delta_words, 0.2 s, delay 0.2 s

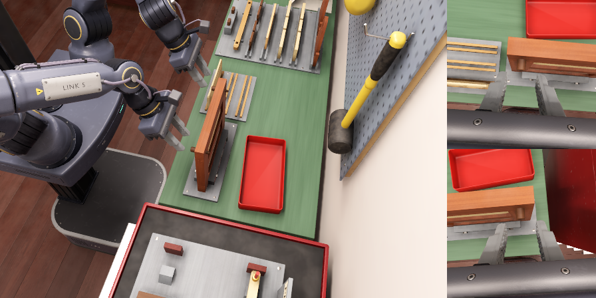R -86 717 479, 49 87 -12, -23 0 -97, 36. L -35 718 692, 49 87 -11, -23 0 -97, 36. Base. Camera 972, 2 85 53, 100 -3 0

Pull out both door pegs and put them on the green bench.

R right 15 down 21 near 2 ccw 1 close 10 L right 15 down 20 near 2 close 10 B500500500
